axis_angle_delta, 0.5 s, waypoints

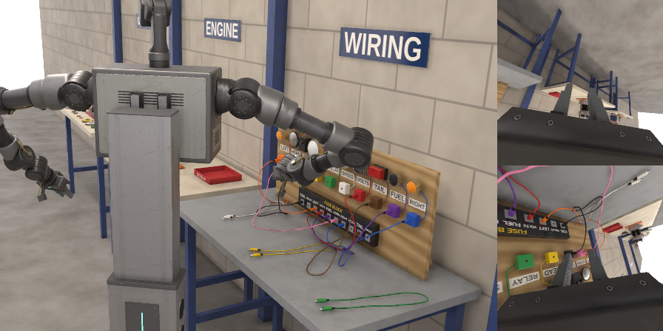R 473 -377 228, 86 7 -50, -6 100 3, 30. L 383 487 138, 69 -18 -71, 26 97 0, 30. Base. Camera -1596 -484 865, 95 12 -27, 13 -99 3

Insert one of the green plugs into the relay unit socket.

right position: -17.1 -5.0 -3.8; rotation: 0.02 -0.06 1.00 35.1
left position: 0.0 0.0 0.0
base: 0.0 0.0 0.0
